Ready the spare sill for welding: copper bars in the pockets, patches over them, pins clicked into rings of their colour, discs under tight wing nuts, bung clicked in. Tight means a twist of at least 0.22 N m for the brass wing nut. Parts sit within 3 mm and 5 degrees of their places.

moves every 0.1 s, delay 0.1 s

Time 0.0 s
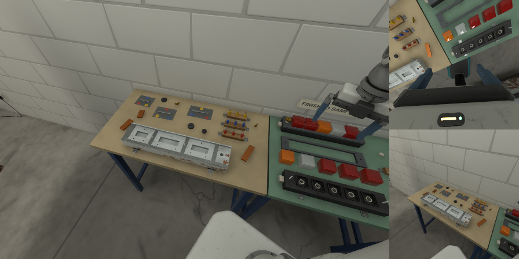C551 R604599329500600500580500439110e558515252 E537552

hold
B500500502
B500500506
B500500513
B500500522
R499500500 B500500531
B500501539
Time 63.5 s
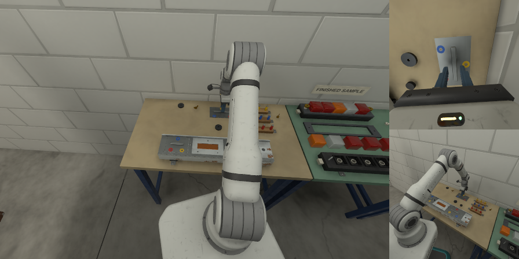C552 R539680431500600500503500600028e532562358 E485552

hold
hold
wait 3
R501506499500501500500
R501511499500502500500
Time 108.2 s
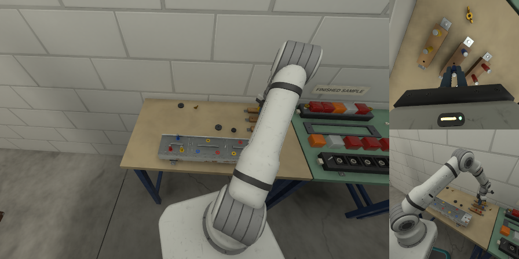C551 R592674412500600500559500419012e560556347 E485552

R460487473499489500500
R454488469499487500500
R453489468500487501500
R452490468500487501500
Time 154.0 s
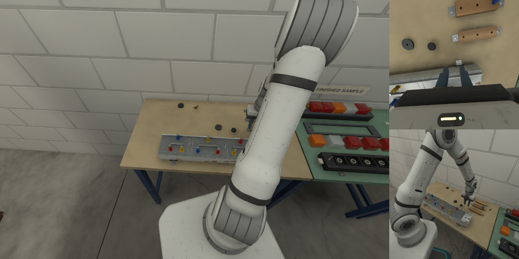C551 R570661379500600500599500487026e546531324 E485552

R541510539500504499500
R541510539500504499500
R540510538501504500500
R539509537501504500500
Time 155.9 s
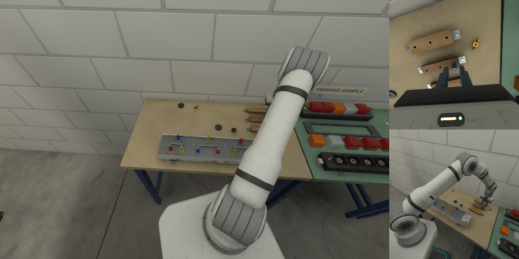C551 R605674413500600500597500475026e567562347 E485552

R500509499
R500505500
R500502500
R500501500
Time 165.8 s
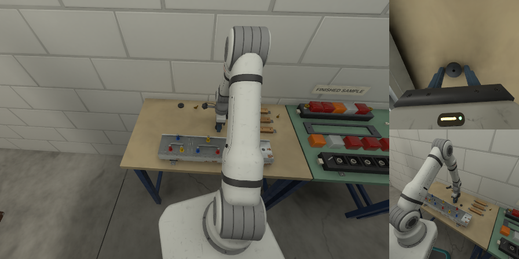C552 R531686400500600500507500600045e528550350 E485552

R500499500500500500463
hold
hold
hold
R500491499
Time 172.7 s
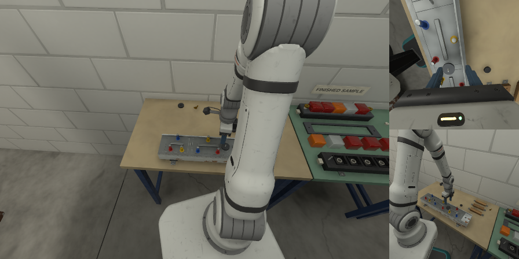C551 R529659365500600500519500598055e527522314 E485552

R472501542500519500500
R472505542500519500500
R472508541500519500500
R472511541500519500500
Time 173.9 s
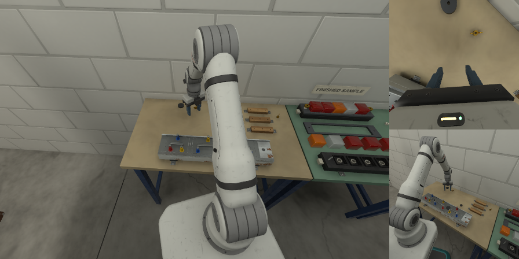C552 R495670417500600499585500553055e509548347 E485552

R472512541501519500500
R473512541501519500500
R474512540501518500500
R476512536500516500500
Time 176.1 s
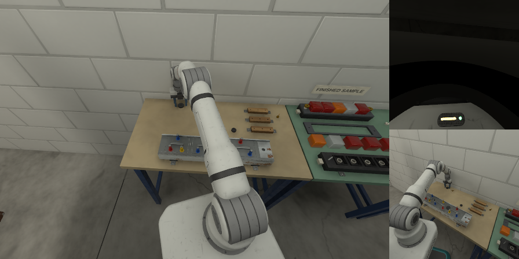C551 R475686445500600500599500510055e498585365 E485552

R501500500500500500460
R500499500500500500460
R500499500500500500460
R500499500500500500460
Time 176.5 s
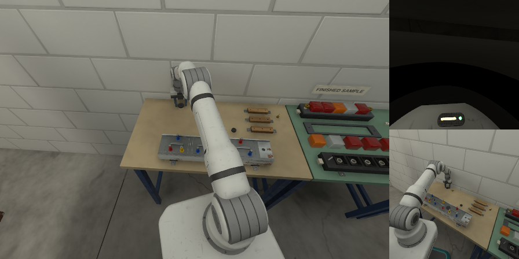C552 R475686445500600500599500510051e498586365 E485552

R500500500500500500460
R500500500500500500490
R500500500500500500490
R500500499500500500490
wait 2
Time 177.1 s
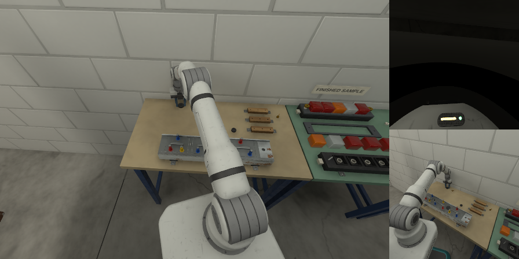C551 R475686445500600500599500510039e498586365 E485552

R500500500
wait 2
R501491499
R501482495500498500500
R503477483500492500500
R504478470500486500500
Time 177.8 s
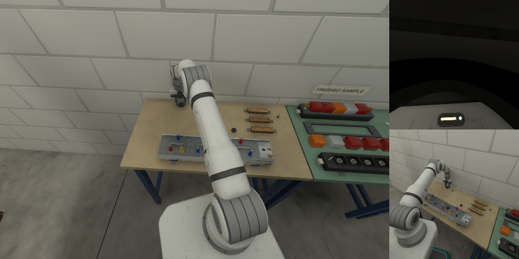C552 R475683444500600500599500511039e498582364 E485552

R506480457500480500500
R507482448500476500500
R508483444499474500500
R508483444499474500500
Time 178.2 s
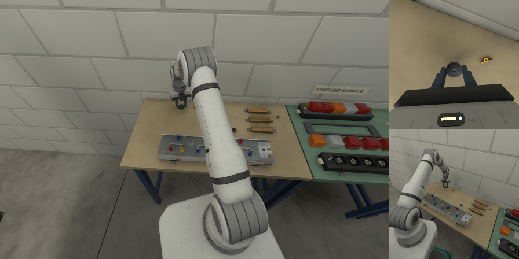C552 R477676432500600500595500532039e499562355 E485552

R508483444499473500500
R508483444499473500500
R508483444499474500500
R508484445500474500500
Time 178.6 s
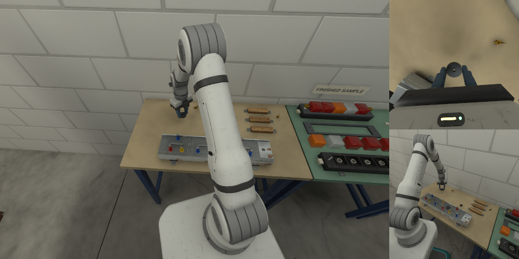C551 R481668406500600500572500569039e502544342 E485552

R508484445500474500500
R508483445499474500500
R508485445499474500500
R508489447499475500500
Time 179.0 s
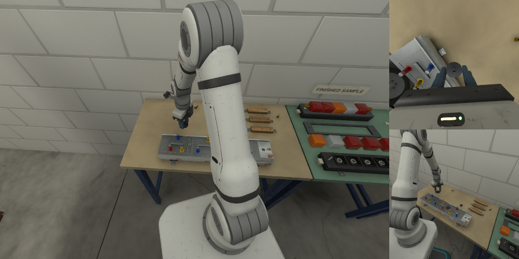C551 R484661383500600501542500591039e505531326 E485552

R507497454499477500500
R505504464499481500500
R503511479500489500500
R502513490
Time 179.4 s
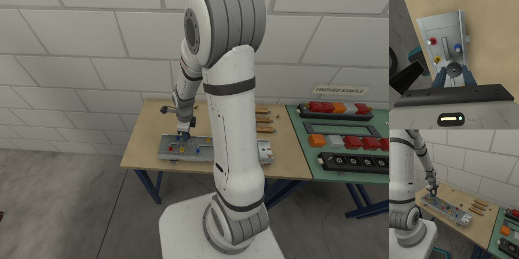C551 R487660364500600500510500599039e507524315 E485552

R501509497
R500503499
hold
hold
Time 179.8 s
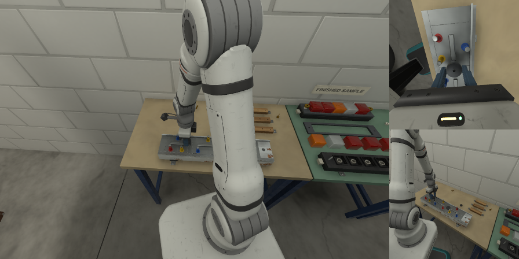C552 R487663361500600500507500600039e506525316 E485552

hold
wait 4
R501500500
R503500500
R505501500
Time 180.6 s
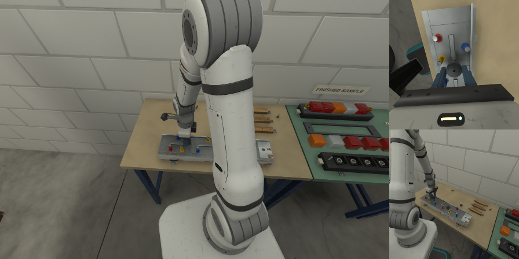C551 R487663361500600500507500600039e506525316 E485552

R505501500
R505501499
R505501499
R506501499
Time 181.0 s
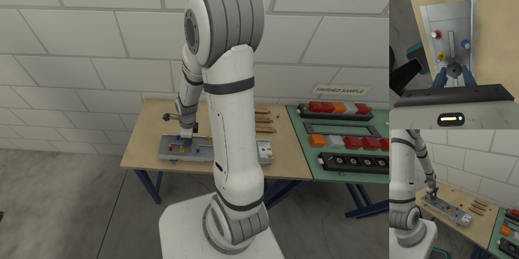C551 R489664361500600500507500600039e507525316 E485552

R505501500
R504502500
R502503500
R501505499
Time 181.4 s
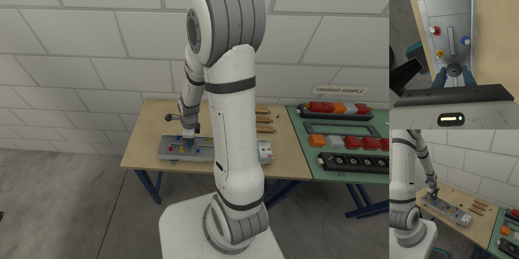C551 R491665361500600500507500600039e508525317 E485552

R500505499
R500505500
R500504500
R500505500
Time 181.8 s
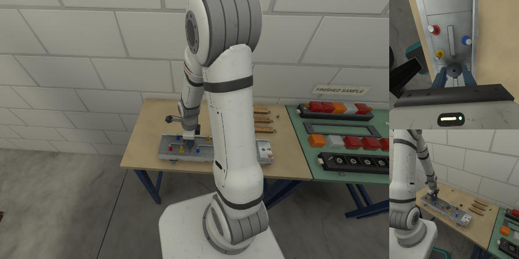C551 R492667361500600500507500600039e507526319 E485552

R500505500
R500505500
R500504500
R500504500
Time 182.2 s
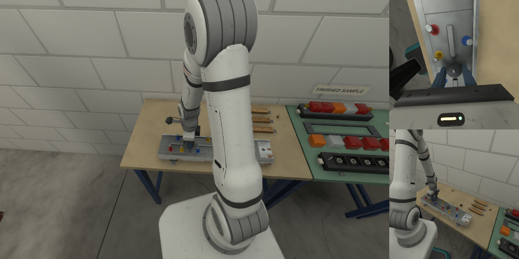C551 R491669361500600500507500600039e506527321 E485552

R500505500
R500504500
hold
R500500500
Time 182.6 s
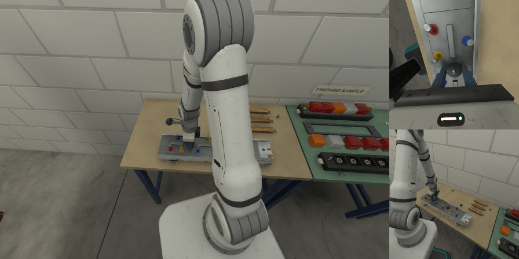C551 R491671361500600500507500600039e506528322 E485552

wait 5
R500500500500500500510
R500500500500500500508
hold
hold
hold
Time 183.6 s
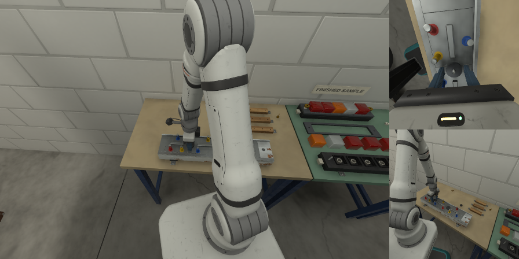C551 R491671361500600500507500600047e506528322 E485552

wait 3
R500491501
R501483503500499500500
R502480511500497500500
R502484521500495500500
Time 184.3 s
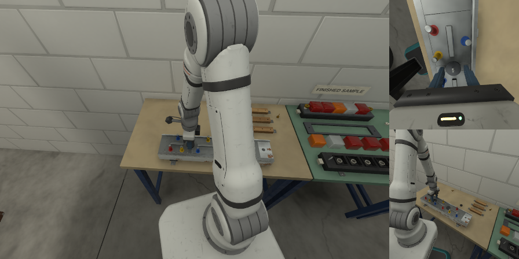C552 R492667361500600500507500600047e507527319 E485552

R503491536500491500500
R504497546500488500480
R505502552500487500500
R505504553500487500500
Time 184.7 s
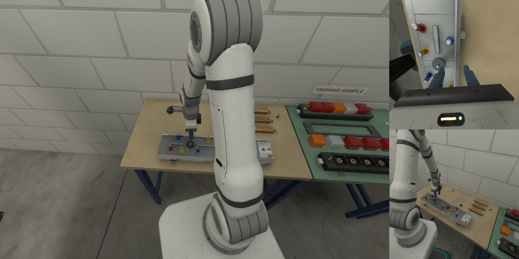C551 R493663375500600500495500600047e509528323 E485552

R505508553500487500500
R505511552500487500500
R505513552501487500500
R505513552501486500500
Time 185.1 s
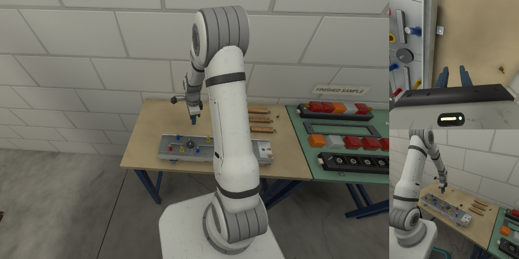C551 R495666396500600499476501597027e509538337 E485552

R505512552501486500500
R505512552501487500500
R505512551501487500500
R505512549500487500500
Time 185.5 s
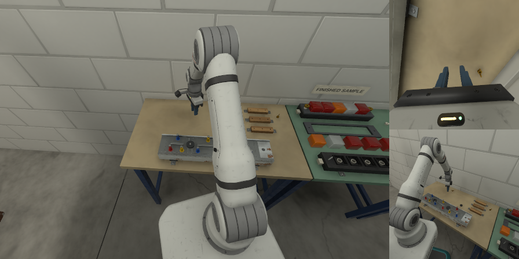C552 R497671415500600500460500591027e510551349 E485552

R504512544500488500500
R503511536501489500500
R503510525
R502509515501498500500
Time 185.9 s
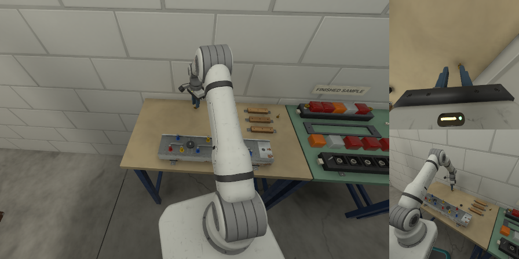C552 R499676435500600499444501583027e511566360 E485552

R501506507
hold
hold
hold
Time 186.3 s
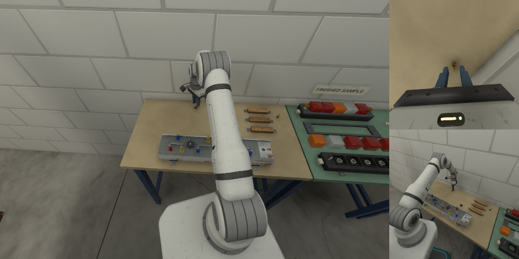C552 R499679440500600500441500581027e511571362 E485552

hold
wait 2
R499507500500503500500
R499514500500506500500
R499517499
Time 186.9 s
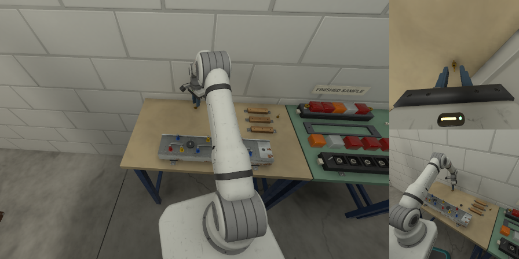C551 R499680441500600500442500581027e511571363 E485552

R500513500
R500509499
R500505500
hold
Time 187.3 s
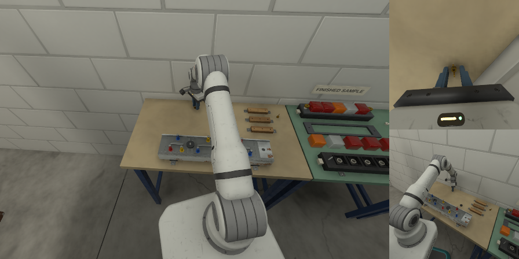C551 R499686440500600500445500584027e510574364 E485552

hold
R500499500500500500473
hold
hold
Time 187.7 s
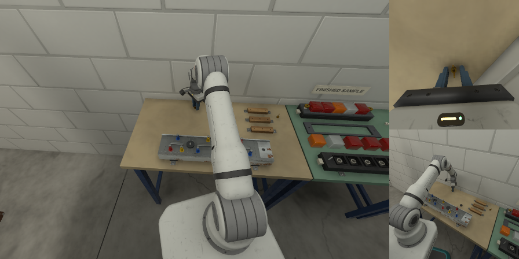C551 R499686440500600500445500584023e510575364 E485552

hold
hold
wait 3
R500492498
R500484495
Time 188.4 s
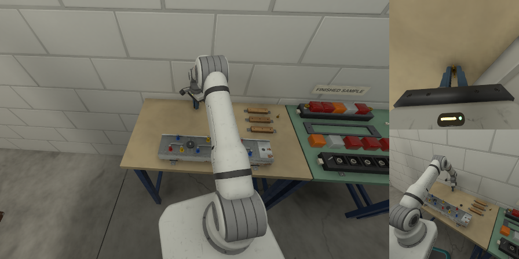C551 R499686440500600500445500584013e510575364 E485552

R499479486500499500500
R498481475500498500500
R497483463500497500500
R496485454500496500500
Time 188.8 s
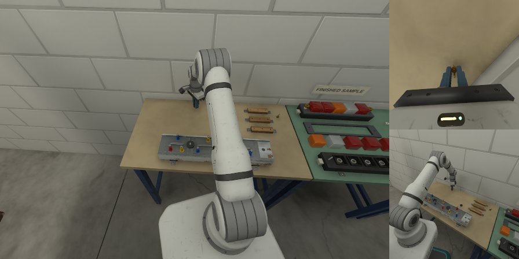C552 R499680436500600500444500583013e510566360 E485552

R495486449499496500500
R495486448499496500500
R496486449499496500500
R496485449499496500500
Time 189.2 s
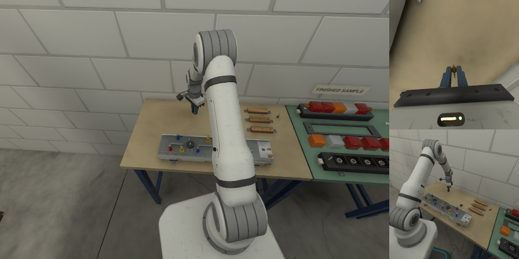C552 R497673415500600500439500580013e509550349 E485552

R495485449500496500500
R495486448500496500500
R496486448499496500500
R496487449499496500500
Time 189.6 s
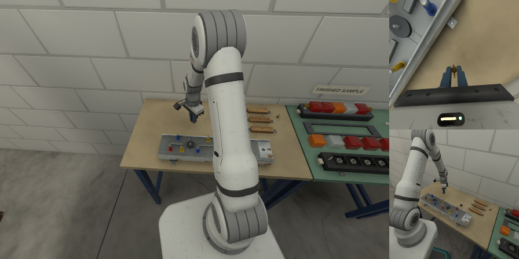C551 R495667394500600501435499576013e509537335 E485552

R495489450499496500500
R495492450499496500500
R496496455499496500500
R497499463500496500500
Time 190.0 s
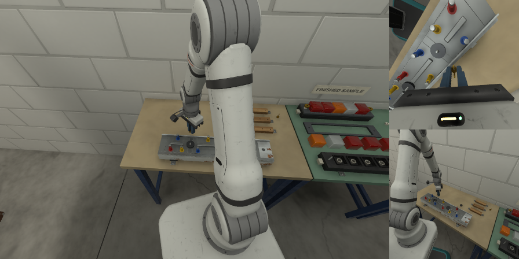C551 R493663375500600500431500573013e509528322 E485552

R498503474
R499505484
R499504493
hold
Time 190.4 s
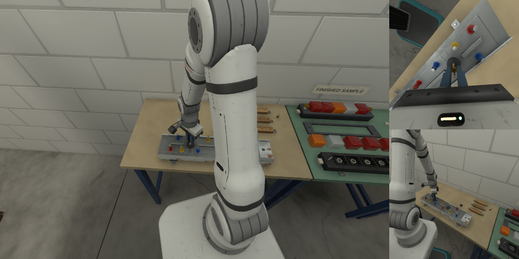C551 R492664361500600500428500570013e508525316 E485552

hold
hold
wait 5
R500501500
R500503500
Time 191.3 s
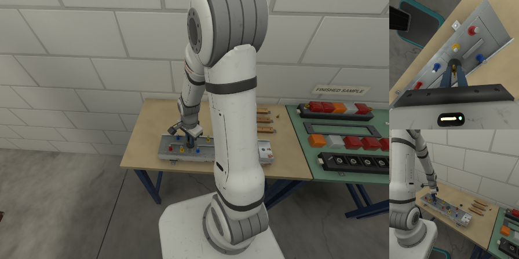C551 R492664361500600500428500570013e508525316 E485552

R500505500
R500506500
R500506500
R500505500
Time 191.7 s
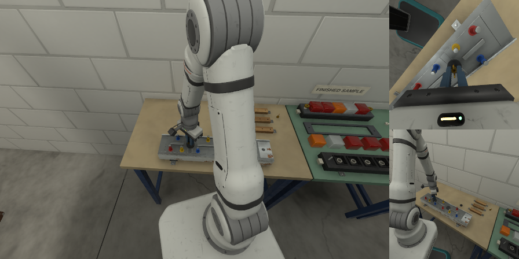C551 R492666361500600500428500570013e507526318 E485552

R500505499
R500505499
R500500500
hold
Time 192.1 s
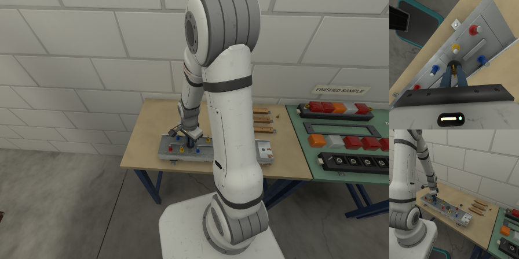C551 R491668361500600500428500570013e507527319 E485552

hold
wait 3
R500500499500504500500
R500500499500523500500
R500500499500544500500
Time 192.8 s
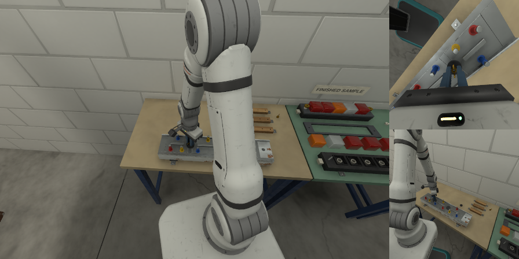C551 R492667361500600500429500570013e507526319 E485552

R500500499500555500500
R500500499500553500510
R500500499500535500508
hold
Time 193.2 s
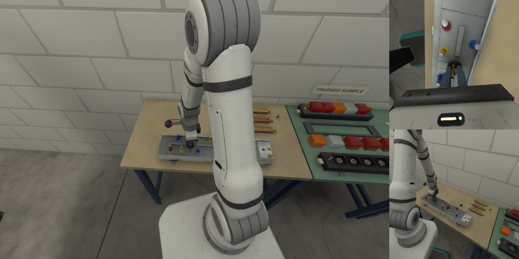C552 R492667361500600500481500598013e507526319 E485552

hold
R500498501
R500491501
R500484499500500500479
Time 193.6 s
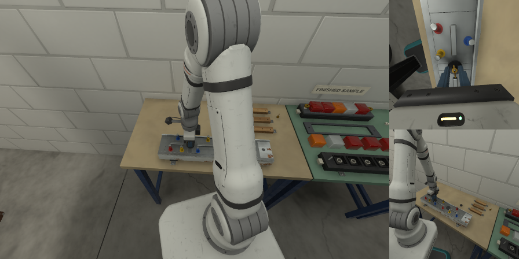C551 R492668360500600500502500600021e507526319 E485552

R500487489
R499495482
R493503488500501500500
R487506501500502500500
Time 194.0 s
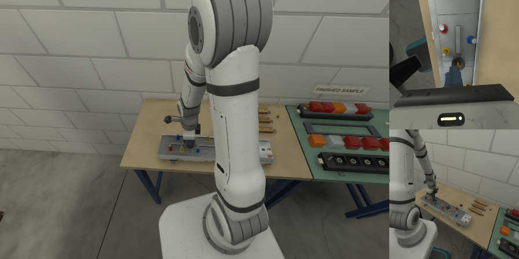C551 R491663357500600500502500600000e508523313 E485552

R486507512500502500500
R491505517500502500500
R499502519500502500500
R506501520500503501500
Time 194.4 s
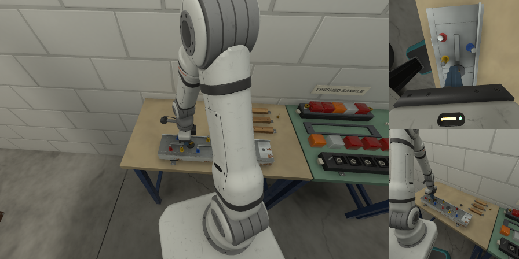C551 R487665359500600500505500600000e505526317 E485552

R513500516
R517500508501502500500
R519500500501502500500
R519500493500502499500
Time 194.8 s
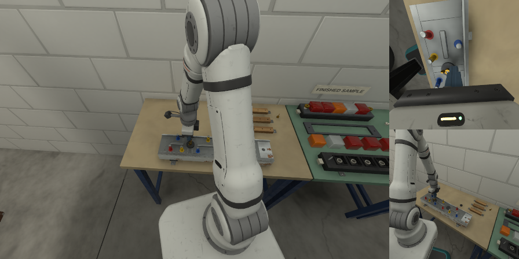C552 R490666365499600499508501600000e507527320 E485552

R515500486500502499500
R508500482500503500500
R499499481500503500500
R493500480
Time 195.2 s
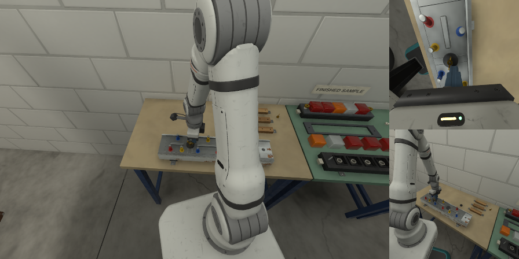C552 R497666361500600500512500599000e510525318 E485552

R486500486500502500500
R482500493500502500500
R481500502500502500500
R482500508500502500500
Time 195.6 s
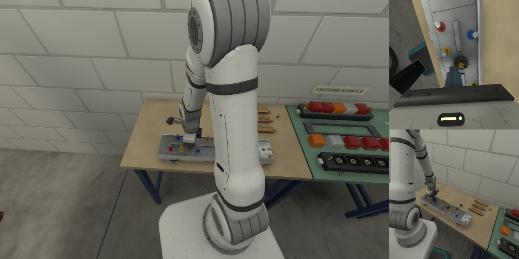C551 R492666356500600500515500599000e508524315 E485552

R487500515500503500500
R494500518
R502500519500502500500
R508500519500502501500
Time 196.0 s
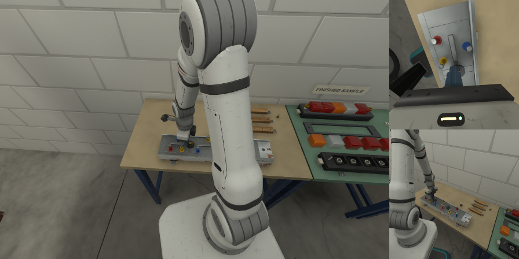C551 R487666360501600500518500598000e505526318 E485552

R515500513500503501500
R519499506
R519499497501502499500
R518500490500502499500
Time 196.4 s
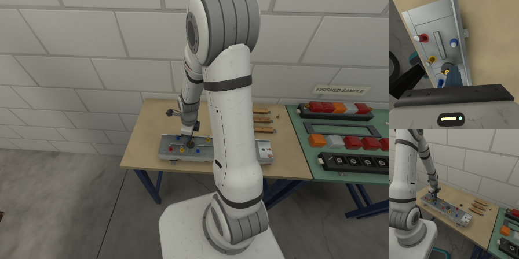C552 R492666366499600500522501598000e508527320 E485552

R512500484500503500500
R505500481
R497500481500502499500
R491500482499502499500
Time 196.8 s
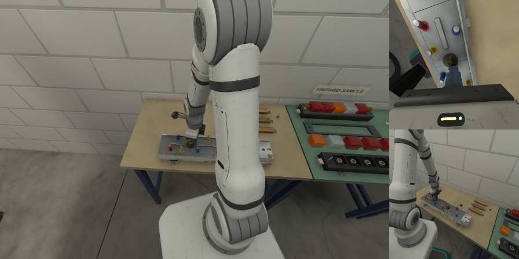C552 R496666360499600500525500597000e510525317 E485552

R484500488500502500500
R481500495500502500500
R481500504500502500500
R483500511500502500500
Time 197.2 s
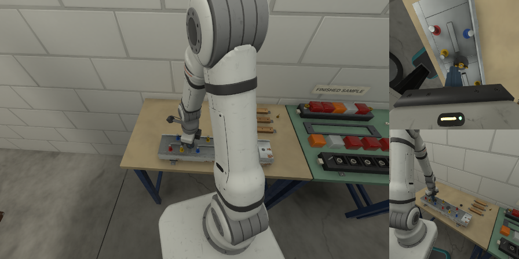C551 R491666355500600500528500596000e507524315 E485552

R489500517500502501500
R497500519500503501500
R505500519500503500500
R510500518500502500500
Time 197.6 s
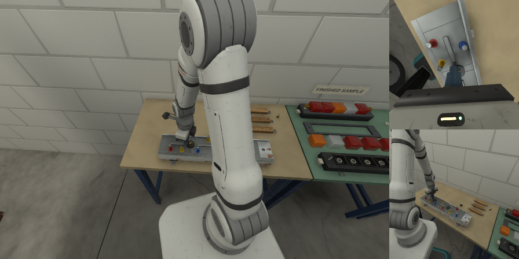C551 R487666361500600500531500595000e505526318 E485552

R516500510500502500500
R520499502501502500500
R519499494501502500500
R516500488500502500500
